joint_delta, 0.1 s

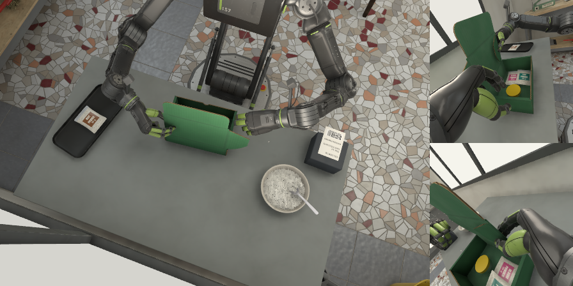R joints 51 28 -29 77 97 -65 23, 574 -74 157, -30 86 -42, 94 34 1, 2, tips 16 40 123, 23 57 124, 6 58 124, -10 43 56, -22 42 51. L joints 47 45 -27 102 99 -77 -11, 463 151 150, -15 -41 -90, -56 79 -26, 34, tips 15 -23 124, 24 -71 125, 6 -72 125, -10 -40 66, -21 -39 60. Torso joints 330. Base. Camera 893 154 1134, -30 -7 -95, -34 94 4

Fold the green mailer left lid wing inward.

R499500499498500498499499t501526488i499487495m499486493r500500500l500500500 L464520530512506545559501t500500500i500500500m500500500r500500500l500500500 B500500500
